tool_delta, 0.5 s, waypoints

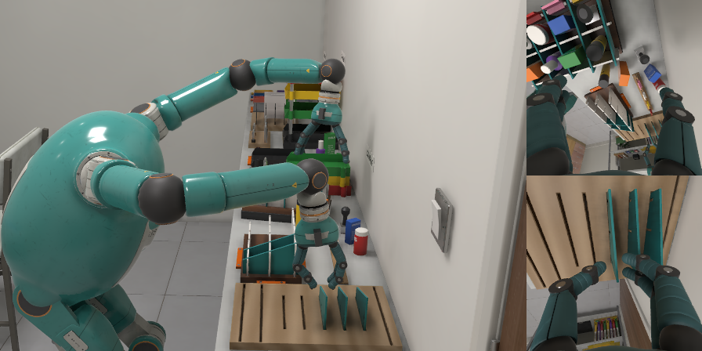R 138 660 1227, 15 99 0, 99 -15 0, 22, tips 0 -20 146, 12 19 146, -12 19 147. L 180 552 1782, -9 98 -15, 86 -1 -51, 126, tips 0 75 145, 12 -74 147, -12 -74 146. Base. Camera 754, 1 33 94, 100 -2 0

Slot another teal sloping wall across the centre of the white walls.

R500493538499500501501t500500500i500500500m500500500 Lt500500500i500500500m500500500 B500500500
